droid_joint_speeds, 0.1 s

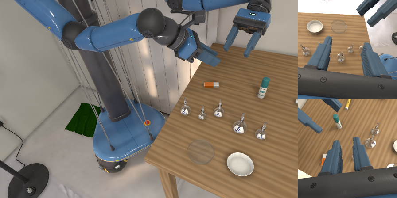R joints -36 36 75 23 -67 152, 601 263 272, 34 69 -65, 90 -44 0, 24. L joints 34 35 72 60 -110 98, 603 353 264, 30 -78 -56, -93 -36 0, 56. Torso joints 794. Camera 1010 -98 693, -65 21 -73, 45 88 -15

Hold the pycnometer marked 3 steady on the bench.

[0.00, 0.00, 0.00, 0.00, 0.00, 0.00, 0.75, 0.00, 0.01, 0.00, 0.00, 0.00, 0.01, 0.40, -0.093]
